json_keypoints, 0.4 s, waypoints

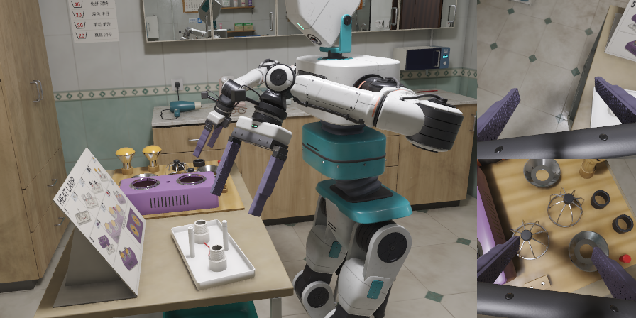R 401 -414 145, 40 -27 -88, -57 -82 -1, 123. L 490 402 269, 47 17 -87, 34 -94 0, 128. Base. Camera 697 1232 625, -24 -92 -30, -96 26 -4
{"right": {"points": [353.2, -382.0, 250.6, 441.9, -355.9, 145.9, 359.8, -473.0, 144.9]}, "left": {"points": [433.9, 381.7, 372.9, 515.6, 332.6, 269.0, 464.9, 471.6, 268.8]}, "base": [0.0, 0.0, 0.000]}

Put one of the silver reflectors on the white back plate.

{"right": {"points": [317.0, -435.5, 186.4, 408.0, -438.9, 80.5, 292.3, -522.9, 80.3]}, "left": {"points": [433.7, 382.1, 373.1, 515.4, 333.4, 269.0, 464.7, 472.4, 269.4]}}
